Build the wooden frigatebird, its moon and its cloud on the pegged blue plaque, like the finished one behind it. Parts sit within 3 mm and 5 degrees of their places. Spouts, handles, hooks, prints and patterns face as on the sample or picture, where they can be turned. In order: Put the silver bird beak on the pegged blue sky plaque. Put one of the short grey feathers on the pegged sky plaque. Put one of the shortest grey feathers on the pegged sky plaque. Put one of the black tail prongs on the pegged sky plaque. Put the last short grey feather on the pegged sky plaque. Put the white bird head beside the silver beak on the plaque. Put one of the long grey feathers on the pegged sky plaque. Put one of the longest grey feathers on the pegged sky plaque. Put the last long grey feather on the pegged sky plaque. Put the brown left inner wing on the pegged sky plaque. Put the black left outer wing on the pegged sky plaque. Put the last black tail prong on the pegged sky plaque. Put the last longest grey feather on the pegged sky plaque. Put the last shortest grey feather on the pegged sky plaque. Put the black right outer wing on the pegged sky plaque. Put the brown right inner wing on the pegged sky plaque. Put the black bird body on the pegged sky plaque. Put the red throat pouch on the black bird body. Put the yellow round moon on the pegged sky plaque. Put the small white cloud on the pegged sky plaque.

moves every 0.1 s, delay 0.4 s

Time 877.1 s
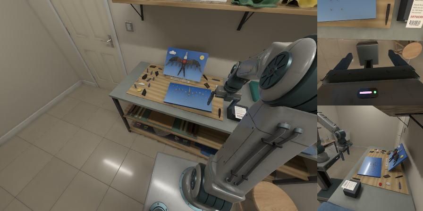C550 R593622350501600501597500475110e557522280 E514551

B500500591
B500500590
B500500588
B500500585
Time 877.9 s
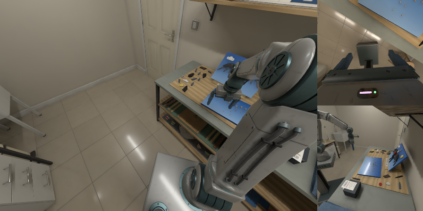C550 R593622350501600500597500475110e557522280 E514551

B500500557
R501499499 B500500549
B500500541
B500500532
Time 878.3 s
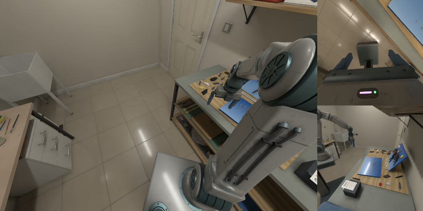C550 R593622350501600500597499475110e557522280 E514551

B500500524
B500500515
R501500500 B501500508
B508500510
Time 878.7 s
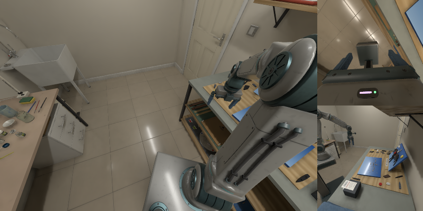C550 R593621350501600500597499475110e557522280 E514551

B522500523
B538501542
R499502503 B551503558
B559504569
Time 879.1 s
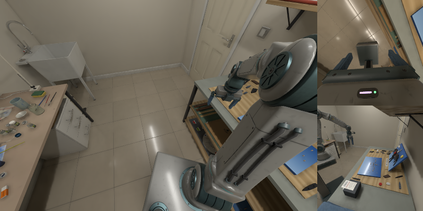C550 R593621350501600501597499475110e557522280 E514551

B564504573
B566504573
B563504570
B556504564
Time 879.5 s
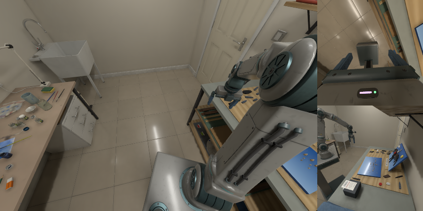C550 R593622350500600501597500475110e557522280 E514551

R499499499 B545503551
B532502534
B516501515
R501499498 B505501500
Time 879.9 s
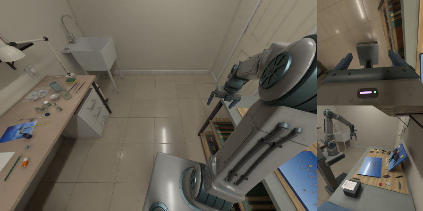C550 R593622350500600500597500475110e557522280 E514551

B500501489
B502501480
R501501501 B504501471
B507500462
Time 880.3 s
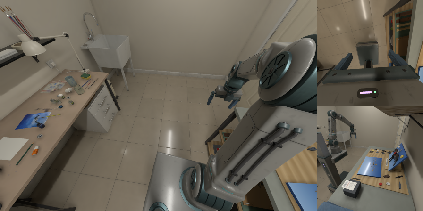C550 R593622350501600500597499475110e557522280 E514551

R501500499 B508500453
B510500445
R501500500 B510500438
B511500431
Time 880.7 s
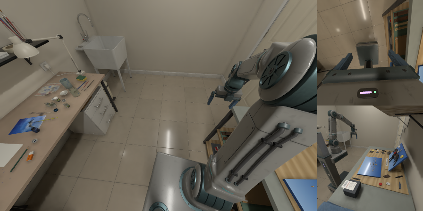C550 R593622350501600501597499475110e557522280 E514551

R501500500 B512500424
B514500418
R501500500 B514500413
B515499409
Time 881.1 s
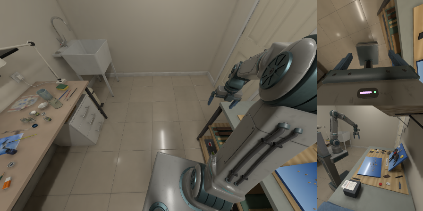C550 R593622350501600501597500475110e557522280 E514551

B515499407
B516499405
B515499405
B515499406
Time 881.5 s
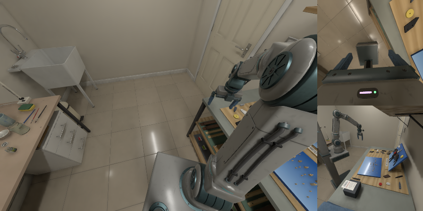C550 R593622350501600500597500475110e557522280 E514551

B515499408
B515499411
B514499414
B513499419
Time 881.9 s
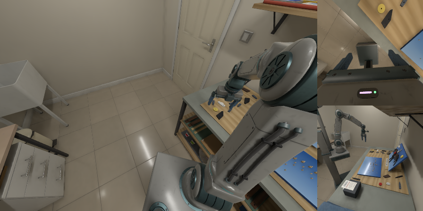C550 R594622350501600500597500475110e557522280 E514551

B512499426
B511499433
B510500440
B509500448
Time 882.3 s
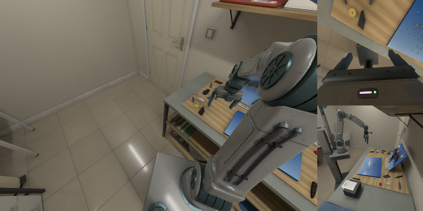C550 R594622350501600500597500475110e557522280 E514551

R499500500 B508500457
B506500466
B504500476
B502500486
